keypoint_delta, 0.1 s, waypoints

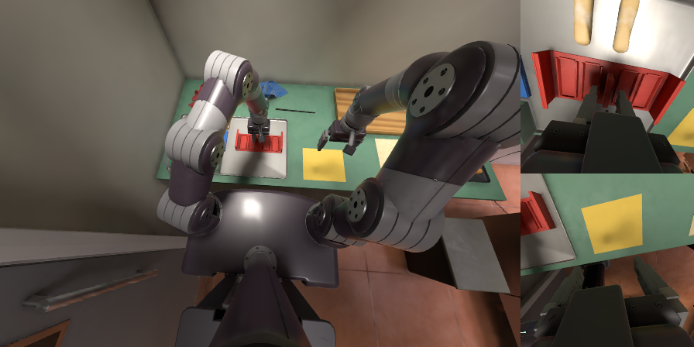R 271 559 319, 0 100 0, 100 0 -8, 94. L -6 728 463, 0 100 0, 100 0 -7, 36. Base. Camera 777, 0 93 36, 100 0 0

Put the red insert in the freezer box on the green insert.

R499500499500499500500499500 L500518499500500502500500502 B500500500
